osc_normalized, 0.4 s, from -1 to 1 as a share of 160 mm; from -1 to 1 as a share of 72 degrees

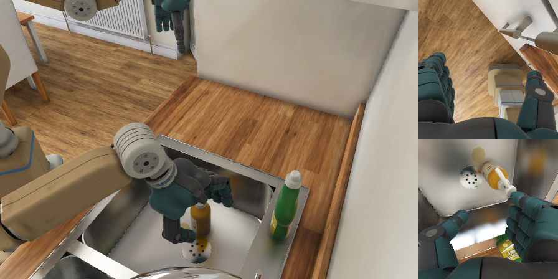R 531 -479 189, 39 0 -92, 73 61 31, 82, tips 0 -55 180, 43 53 183, 14 53 183, -14 53 183, -43 53 183. L 655 241 277, 0 0 -100, 0 -100 0, 156, tips 0 97 180, 43 -93 183, 14 -93 183, -14 -93 183, -43 -93 183. Camera 426 -864 812, 23 68 -70, 95 -31 0

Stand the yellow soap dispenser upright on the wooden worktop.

[-0.006, 0.002, 0.021, 0.000, 0.000, 0.000, -0.05, 0.000, 0.000, 0.000, 0.000, 0.004, 0.001, 0.000, 0.000, 0.000, 0.000, 0.000, 0.000, 0.000, 0.000, 0.000, -0.004, 0.001, 0.002, 0.000, 0.000, 0.000, -1.00, 0.000, 0.000, 0.000, 0.000, 0.000, 0.000, 0.000, 0.000, 0.000, 0.000, 0.000, 0.000, 0.000, 0.000, 0.000]
